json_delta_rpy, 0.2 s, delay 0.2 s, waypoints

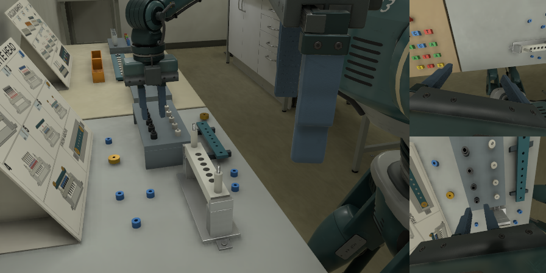R 494 -123 126, -1 0 -100, -93 -36 1, 28. L 273 351 341, 0 0 -100, 0 -100 0, 110. Base. Camera 325 633 458, 7 -89 -46, -100 -7 0

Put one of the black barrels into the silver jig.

{"right": {"position": {"x": 5.5, "y": -3.9, "z": -19.7}, "rotation": {"roll": 0.2, "pitch": -0.7, "yaw": -1.5}}, "left": {"position": {"x": -0.4, "y": 0.2, "z": 0.0}}, "base": {"forward": 0.1, "left": 0.4, "turn_left": 0.0}}
